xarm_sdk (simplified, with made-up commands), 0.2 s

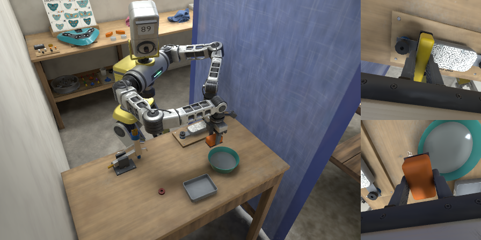R 510 -158 941, 0 1 -100, 83 -56 0, 43. L 414 20 901, 0 0 -100, -56 -83 0, 19. Base. Camera 750 -1034 1801, -33 69 -64, 90 44 1
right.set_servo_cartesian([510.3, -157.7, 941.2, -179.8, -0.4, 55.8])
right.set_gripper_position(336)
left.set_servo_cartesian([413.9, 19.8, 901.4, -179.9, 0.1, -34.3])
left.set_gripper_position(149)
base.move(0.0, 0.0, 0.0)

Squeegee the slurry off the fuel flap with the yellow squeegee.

right.set_servo_cartesian([509.7, -157.3, 941.6, -179.9, -0.4, 55.8])
right.set_gripper_position(256)
left.set_servo_cartesian([413.9, 20.0, 897.3, -179.9, 0.1, -34.2])
left.set_gripper_position(2)
